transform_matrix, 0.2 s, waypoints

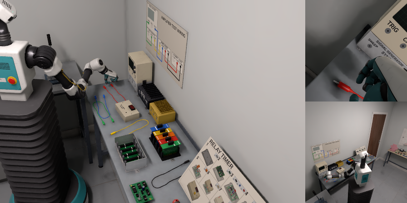R 494 -438 33, 0 0 -100, 53 -85 0, 11, tips 17 28 107, 17 66 108, 6 43 75, -10 40 66, -22 39 60. Base. Camera -1359 -787 1207, 81 2 -58, 4 -100 3
matrix: 0.846 0.533 0.000 0.494 0.533 -0.846 0.002 -0.438 0.001 -0.002 -1.000 0.033; gripper: 0.011; thumb: 0.017 0.028 0.107; index: 0.017 0.066 0.108; middle: 0.006 0.043 0.075; ring: -0.010 0.040 0.066; little: -0.022 0.039 0.060
base: 0.000 0.000 0.000

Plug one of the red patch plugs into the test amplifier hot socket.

matrix: 0.824 0.567 -0.002 0.504 0.567 -0.824 0.001 -0.442 -0.001 -0.002 -1.000 -0.004; thumb: 0.017 0.029 0.107; middle: 0.006 0.044 0.074; little: -0.021 0.039 0.060
